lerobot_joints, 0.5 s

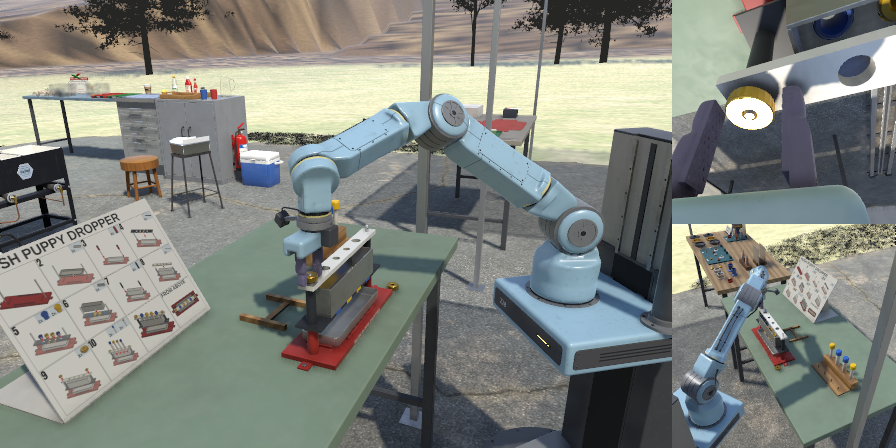R joints 10 49 41 67 -57 88 -136, 676 110 184, 1 0 -100, -65 -76 -1, 43. Torso joints 514. Camera 799 1012 596, -17 -93 -33, -98 19 -2
{"j1.pos": 9.6, "j2.pos": 48.8, "j3.pos": 40.9, "j4.pos": 67.2, "j5.pos": -56.8, "j6.pos": 87.7, "j7.pos": -135.8, "grip.pos": 60, "t1.pos": 514.3}

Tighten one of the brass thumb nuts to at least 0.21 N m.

{"j1.pos": 8.0, "j2.pos": 49.1, "j3.pos": 39.2, "j4.pos": 66.0, "j5.pos": -55.9, "j6.pos": 87.8, "j7.pos": -128.4, "grip.pos": 25, "t1.pos": 514.3}
